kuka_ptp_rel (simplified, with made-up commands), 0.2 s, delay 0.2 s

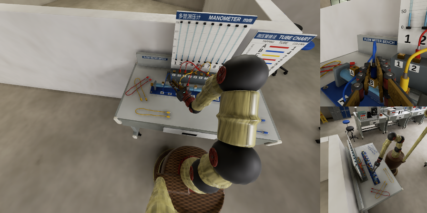R joints 0 12 37 119 144 75 6, 627 157 114, 82 57 -9, 57 -82 3, 12. Torso joints 72. Base. Camera 37 197 747, 50 5 -87, 10 -100 0

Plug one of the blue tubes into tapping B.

PTP_REL {A1 0.07, A2 -0.54, A3 -0.34, A4 0.34, A5 -0.31, A6 -0.44, A7 0.35}
GRIP(23.2)
